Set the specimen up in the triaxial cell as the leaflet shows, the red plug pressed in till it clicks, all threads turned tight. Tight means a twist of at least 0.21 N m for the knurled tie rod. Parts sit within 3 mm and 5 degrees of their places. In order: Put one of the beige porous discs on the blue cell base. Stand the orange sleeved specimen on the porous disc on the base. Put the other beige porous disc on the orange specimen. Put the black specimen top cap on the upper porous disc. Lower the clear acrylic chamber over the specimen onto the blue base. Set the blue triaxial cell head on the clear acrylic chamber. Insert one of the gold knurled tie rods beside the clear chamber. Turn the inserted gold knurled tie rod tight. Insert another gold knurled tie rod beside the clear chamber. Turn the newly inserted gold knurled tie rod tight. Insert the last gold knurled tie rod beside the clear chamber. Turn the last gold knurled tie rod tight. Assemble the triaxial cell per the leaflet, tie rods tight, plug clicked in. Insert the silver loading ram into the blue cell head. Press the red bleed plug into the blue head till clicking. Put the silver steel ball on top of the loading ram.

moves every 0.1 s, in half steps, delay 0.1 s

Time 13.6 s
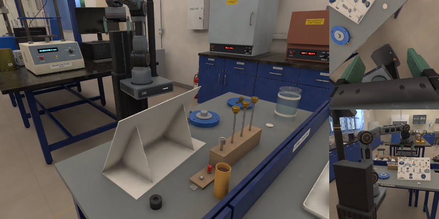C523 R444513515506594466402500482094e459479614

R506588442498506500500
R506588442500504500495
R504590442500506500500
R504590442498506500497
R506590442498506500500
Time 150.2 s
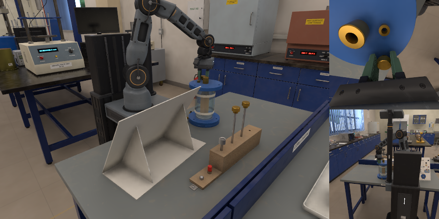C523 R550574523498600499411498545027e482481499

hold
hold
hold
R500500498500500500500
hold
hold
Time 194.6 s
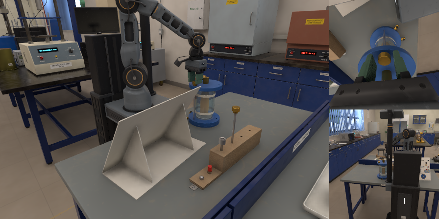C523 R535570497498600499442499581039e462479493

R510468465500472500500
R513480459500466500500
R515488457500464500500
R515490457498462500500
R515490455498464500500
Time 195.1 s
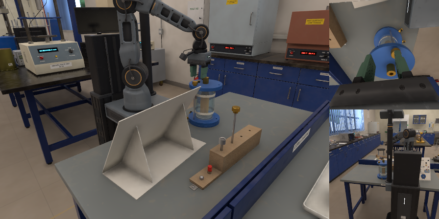C523 R538562488498600500423498564044e461479493

R515492455500464500500
R515492455500464500500
R513490457500464500500
R513490457500464500500
R515492455498462500500
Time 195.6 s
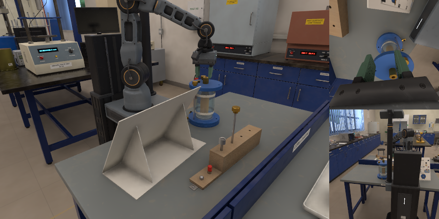C523 R542559476498600500406498534044e466479493

R515494455498462500500
R515494457500464500500
R513494457500464500500
R513496455500464500500
R515498455500464500500
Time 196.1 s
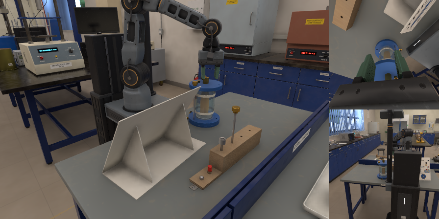C523 R547557464498600500400498501044e471480490

R515498455498464500500
R515498455498462500500
R515500457500462500503
R515502455500464500500
R515502455500464500500
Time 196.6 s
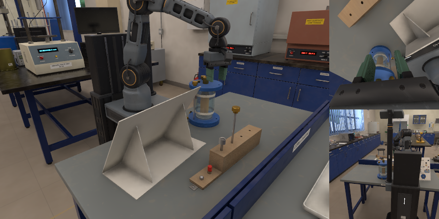C523 R550557453498600500405498470044e478481486

R513502455500464500500
R513504455500464500500
R515506457498464500500
R515508455498462500500
R515508455500464500500
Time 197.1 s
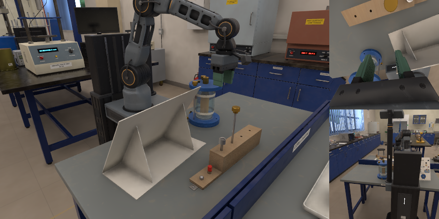C523 R554558442498600501420499440047e485483480

R515508455500464500500
R515506455500464500500
R513506455500464500500
R513510457500462500500
R513514461500464500500
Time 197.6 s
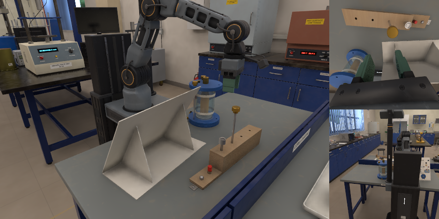C523 R559560430498600501445500417047e492487473

R512520465498468498500
R510528471498476498500
R505534480500486500500
R503534490
R502520498
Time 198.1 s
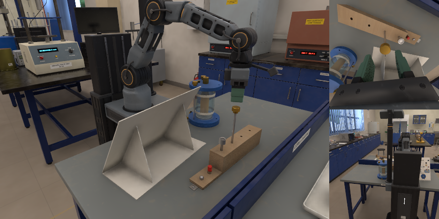C523 R562565420498600501470500405047e497491467

hold
R500500500
hold
R500502500
R500516500
R500532500
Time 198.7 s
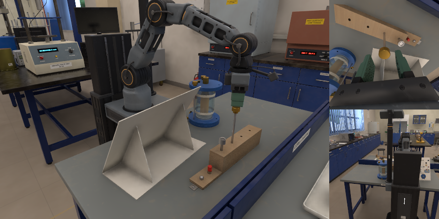C523 R562569420498600501471501404047e498492467

R500538498
R500534500
R500520500
hold
hold
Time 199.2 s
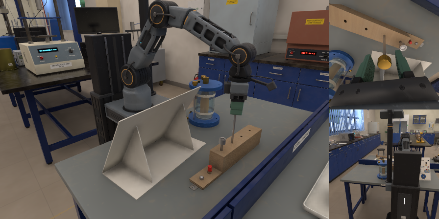C523 R562577420498600501471501404047e500494465

R498500500500500500460
R500500500500500500460
R500500500500500500460
R500500500500500500460
R500500500500500500465
hold
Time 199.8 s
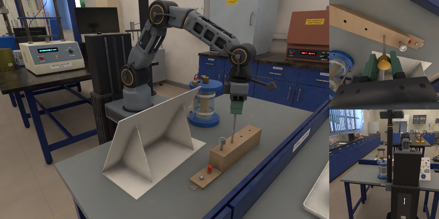C523 R562577420498600501471501404028e500494465

hold
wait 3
R500478500
R500454500
R500434500
R500428500
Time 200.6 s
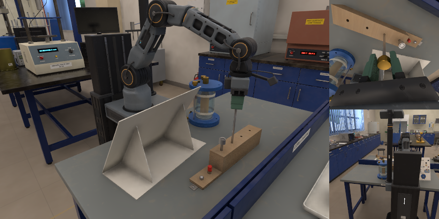C523 R562573420498600501471501404027e499493466

R500426500
R500430502
R501438514500492500500
R502450528500482500500
R503458544500472500500
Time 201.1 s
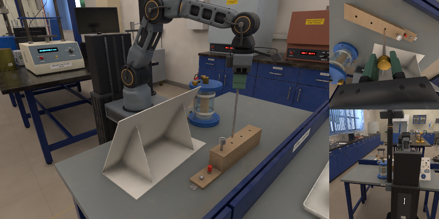C523 R562553421498600501475501403027e495490469

R502464554500464500500
R504468558500462500500
R502468558500462500500
R504468558500462500500
R504468558500464500500
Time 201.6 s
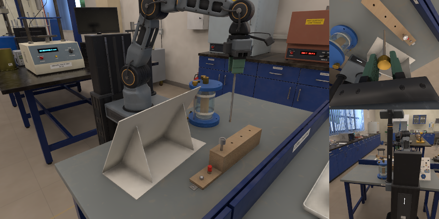C523 R563544436498600500508501400027e491486477

R504468558500464500500
R502468558502462500500
R502466558502462500500
R504468556500462500500
R504468558500462500500
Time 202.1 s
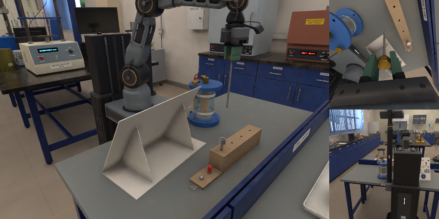C523 R563536450498600501538501407027e486483483

R504468558500462500500
R504466558500462500500
R504466558500462500500
R502470556502464500500
R502470554502464500500
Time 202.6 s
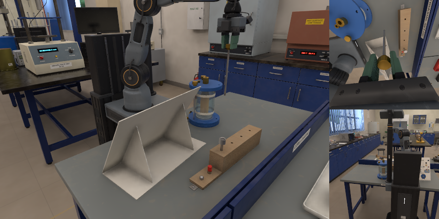C523 R565527467498600500570501429027e483482487

R503472550500462500500
R503476546500462500500
R503478544500464500500
R503480546502464500500
R504478562502464500500
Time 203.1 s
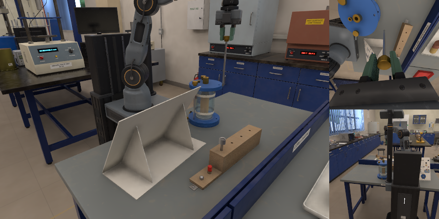C523 R565520480497600500590502457027e483482490

R505478577500464500500
R505492573500468500500
R504510552500472500500
R502526528502482500500
R499530512
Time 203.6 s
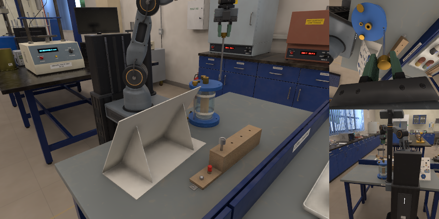C523 R566518496497600499599503483027e483482493

R498520504
hold
R500500500
hold
R500500498
R500502496
R498506494
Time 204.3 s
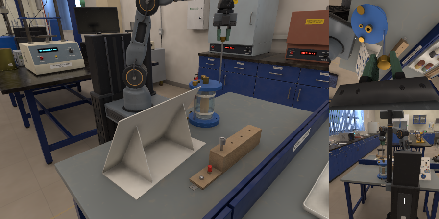C523 R566522498497600500599503486027e483482493

R498508496
R498510498
R500510500
R500508500
R500504500
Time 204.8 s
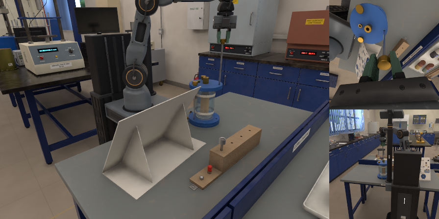C523 R566525497497600500599503486027e482481493

hold
hold
R500520500
R498544500
R498566502
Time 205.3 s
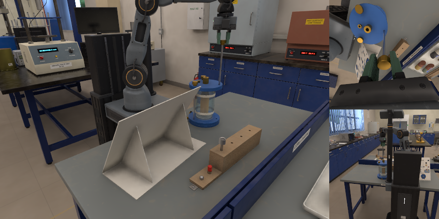C523 R566527497497600500599503486027e482481493

R498576502
R500586500
R500594500
R500598500
R500596500
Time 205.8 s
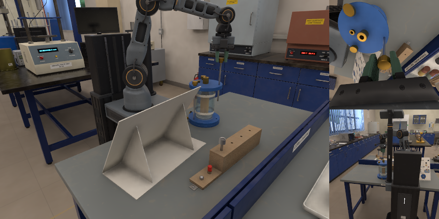C523 R566546497497600500599503486027e484482493

R500584500
R500570500
R498546500
R498526500
R500516500
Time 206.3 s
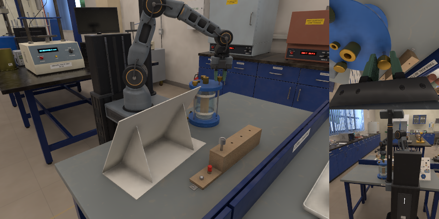C523 R565570497497600500599503487027e490484494

R500514500
hold
hold
hold
R498500498500544500500
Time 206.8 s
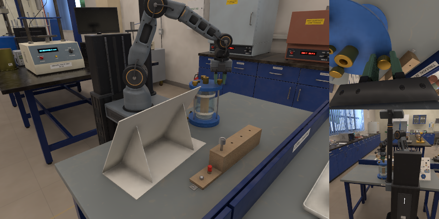C523 R566573497498600500599502487027e491484494

R498500498500586500500
R498500498500604500500
R498500500500606500500
R498500500500608500500
R498500498500604500500
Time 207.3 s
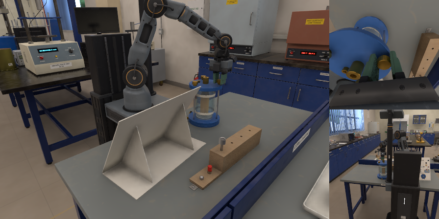C523 R566573497498600500567501426027e491484494

R498500498500604502500
R498500498500608502500
R498500498500608502500
R498500498500606502500
R498500498500606500500
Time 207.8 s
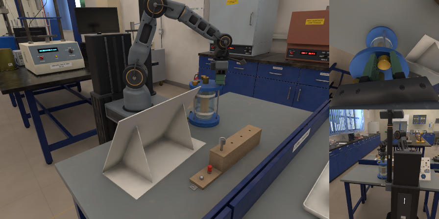C523 R566573497498600500477499403027e491484494

R498500498500606500500
R498500498500606502500
R498500498500606502500
R498500498500606500500
R498500498500606500500
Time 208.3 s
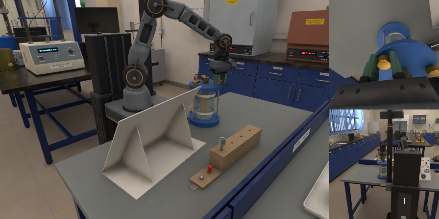C523 R566573497498600500407498464027e491484494

R498500498500606502500
R498500498500608500500
R498500498500606500500
R498500498502606500510
R498500498502608500509
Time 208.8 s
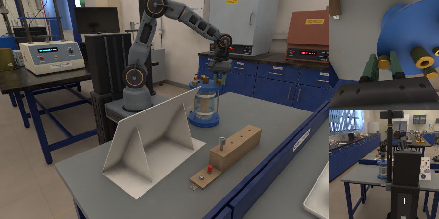C523 R566573497498600499417499556027e491484494

R498500498500600502500
R498500498500562502500
R500500500
R500500502500504500500
hold
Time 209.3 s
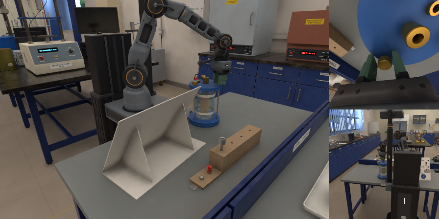C523 R565573497497600500470500596036e491484494

R500500500
hold
hold
R500500500500454500500
R500500500500408500500
R500500500500388500500
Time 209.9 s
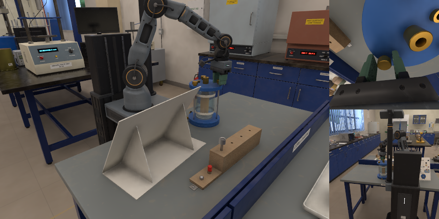C523 R565573497497600499451499587036e491484494

R500500500502388500500
R500500500502390500500
R500500498500390498500
R500498500500388498500
R500498500500388500500
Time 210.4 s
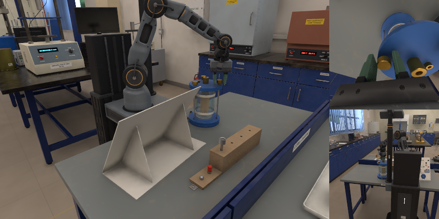C523 R565573497498600500401498512036e491484494

R500500500500386500500
R500502500500390500500
R500500500500388500500
R500500500500388500500
R500500500500390500500
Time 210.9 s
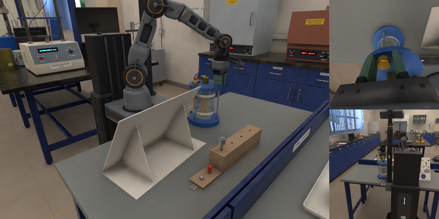C523 R566573497498600500447499415036e491484494

R498500500500390500500
R500500500500388500500
R500500500500388500500
R500500498500388500500
R500498498500388498500
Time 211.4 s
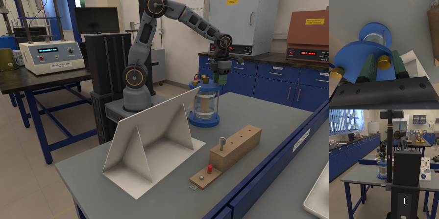C523 R565573497498600500536501407036e491484494

R500498500500388498500
R500500500500390500500
R500500500500388500500
R500500500500388500500
R498500500500388500500
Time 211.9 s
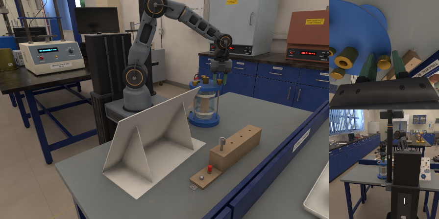C523 R566573497498600500600502493036e491484494

R500500500500388500500
R500500500500388500500
R500500500500388498487
R500500500500388498500
R500500500500396500500
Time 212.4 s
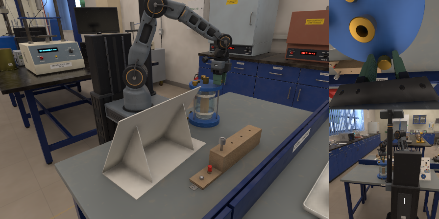C523 R565573497498600500566502575036e491484494

R500500500500434500500
R498500498500476500500
hold
R498500498500508500494
R498500498500546500500
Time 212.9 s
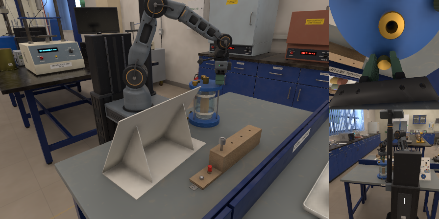C523 R566573497498600500521501598027e491484494

R498500498500588500500
R498500498500610500500
R498500498500614500500
R498500498500614502500
R498500498500614502500
